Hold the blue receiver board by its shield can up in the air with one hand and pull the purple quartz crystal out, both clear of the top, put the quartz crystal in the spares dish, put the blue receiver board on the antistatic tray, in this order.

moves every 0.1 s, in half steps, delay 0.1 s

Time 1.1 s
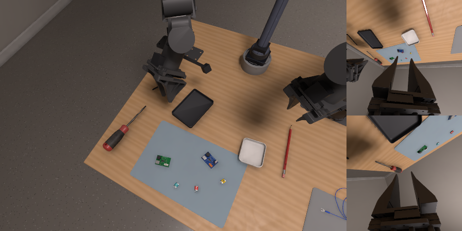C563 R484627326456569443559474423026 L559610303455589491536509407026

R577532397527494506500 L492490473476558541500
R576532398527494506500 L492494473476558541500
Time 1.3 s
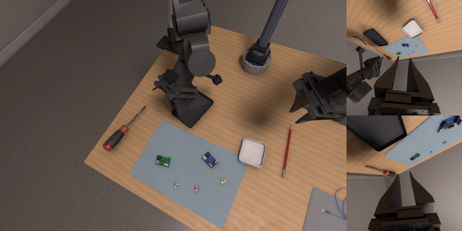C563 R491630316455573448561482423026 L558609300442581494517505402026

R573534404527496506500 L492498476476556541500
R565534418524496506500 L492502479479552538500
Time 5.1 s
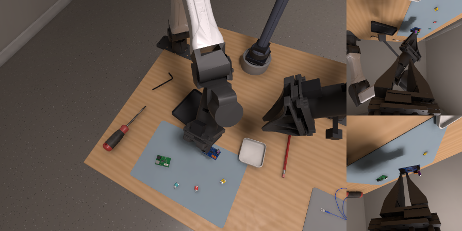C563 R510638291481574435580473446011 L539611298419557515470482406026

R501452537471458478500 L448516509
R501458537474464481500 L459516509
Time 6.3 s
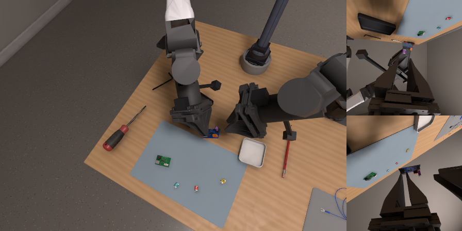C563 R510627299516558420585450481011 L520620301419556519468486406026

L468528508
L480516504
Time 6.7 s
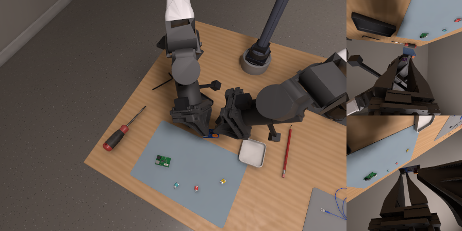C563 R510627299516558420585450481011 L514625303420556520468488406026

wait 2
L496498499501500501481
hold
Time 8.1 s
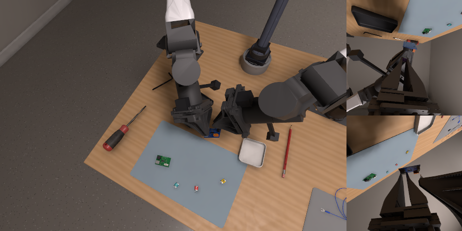C563 R510630300518561422586453483011 L513619304417549525465486408010

L494482500497504509497
L497494500499500504497
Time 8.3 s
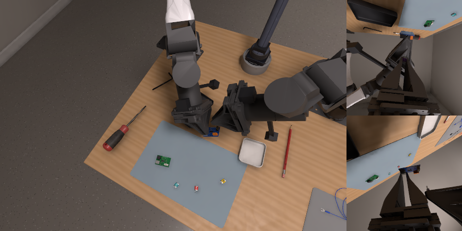C563 R510631301518561423587453483011 L512617304416547525464484408010

L497496500499500501497
L499496499500500500497
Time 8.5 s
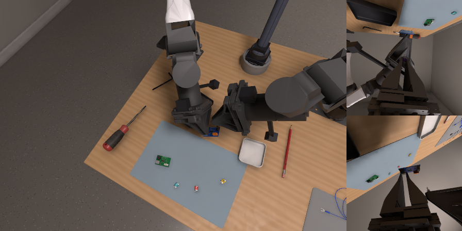C563 R510631301518561423587453483011 L512617304415547525464484408010

L499496499500500500497
L500500500500500500497
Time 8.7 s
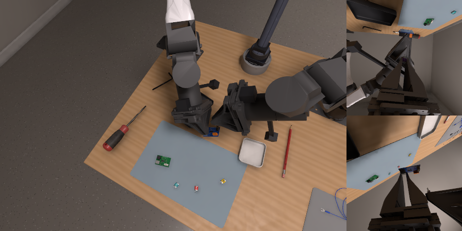C563 R510631301518561423587453483011 L512617304415547525464484408010

R496504504503500503500 L504500498500498500497
R492504517504498507500 L521498495501492496497
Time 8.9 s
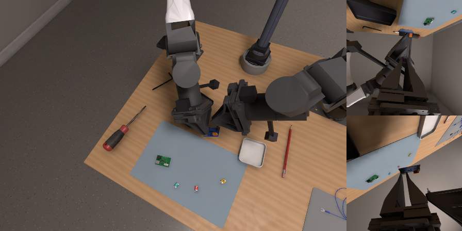C563 R510631301517561423587453483011 L512617304415547525464484408010

R487500532506494514500 L545496487504484490497
R481498547506490520500 L569504479506476484497
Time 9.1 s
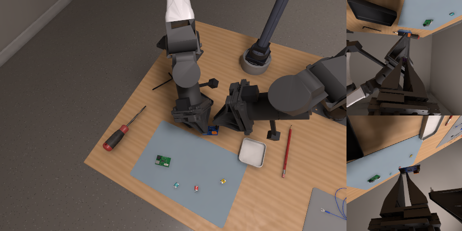C563 R510631303517563424588456483011 L514616303415548523467485407010

R478500559508488524500 L584516471509470478497
R477504569511488526500 L592528468509466476497
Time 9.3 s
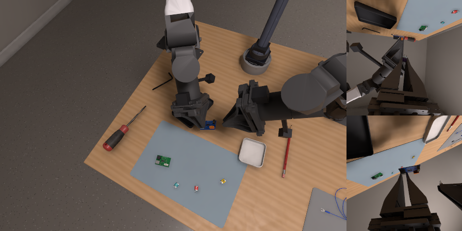C563 R507631309514567427592464486011 L523617300417554515476490403010

R474508572511486529500 L591540467508466474497
R476514573511486529500 L587554469508464474497
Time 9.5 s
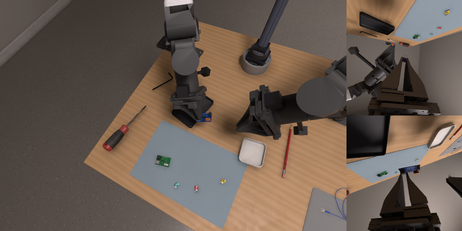C563 R505631316511570430596473488011 L532621297420560507486494401010

R476520570511486529500 L577564470508464474497
R478528559509486525500 L560572477509466476497
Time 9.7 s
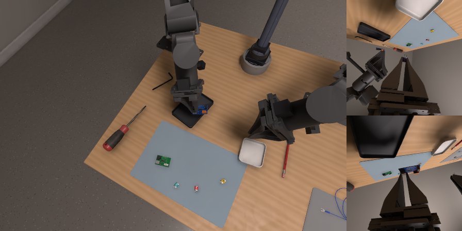C563 R503633321508573432598481491011 L538625295424565502495496400010

R481532547508488521500 L539572484508470480497
R486532533505490518500 L522566491506476484497
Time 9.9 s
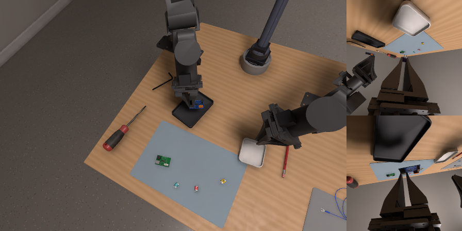C563 R501635326505576435599489495011 L543632293429571496505499400010

R490528523505494515500 L512554492504480487497
R495516512 L504534496503488491497
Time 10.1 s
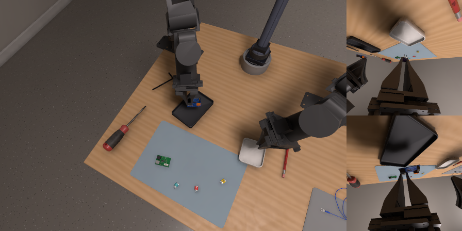C563 R500638329503577436600495498011 L545638292434574492513501401010

R497506506502498504500 L501516499501494496497
hold
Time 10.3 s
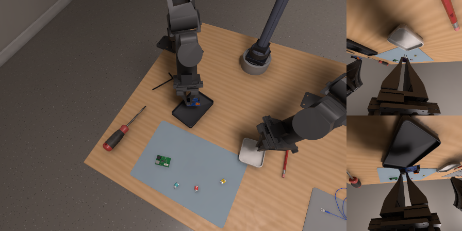C563 R500640330502578437600497499011 L545641292436576490516501401010

L500502500500500500497
L500504500500500500497
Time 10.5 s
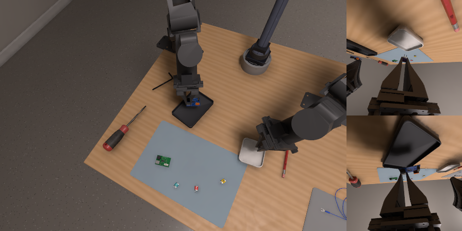C563 R500640330502578437600497499011 L545641292436576490517501401010

L496520502500500497497
L492538503498500496497
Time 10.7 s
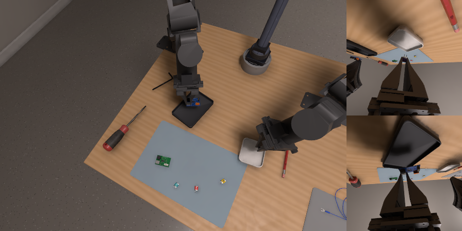C563 R500640330502578437600497499011 L545642292436577490517501401010

L490550505498500496497
L492550503498500496497
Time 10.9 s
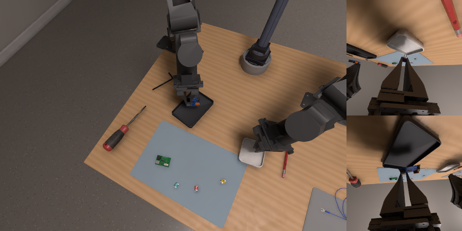C563 R500640330502578437600497499011 L544646292437577490517500401010

L496540502500500497497
L499530501500500500497
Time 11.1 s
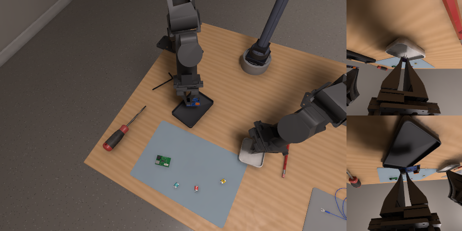C563 R500640330502578437600497499011 L543650293439578490516500401010

L500516500500500500497
L500508500500500500497
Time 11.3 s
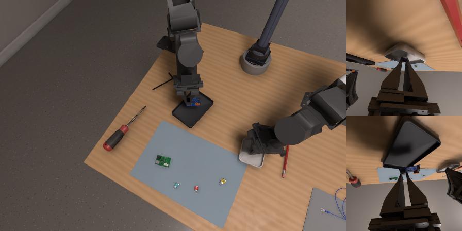C563 R500640330502578437600497499011 L543652293438578490516500401010

L500504500500500500497
L500504500500498500497
L500504500500500500497
L500500500500500500497
L500500500500500500497
L500500500500500500497
L501502501500500500497
L500502500500500500512
hold
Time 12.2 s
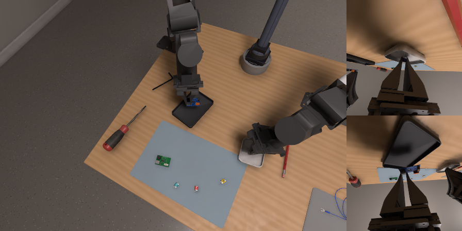C563 R500640330502578437600497499011 L543652292438578489517500401010

hold
hold
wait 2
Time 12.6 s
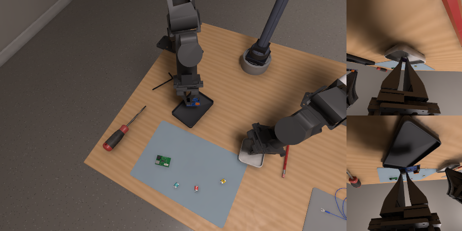C563 R500640330502578437600497499011 L543652292438578489517500401022

L501500501
L501482501
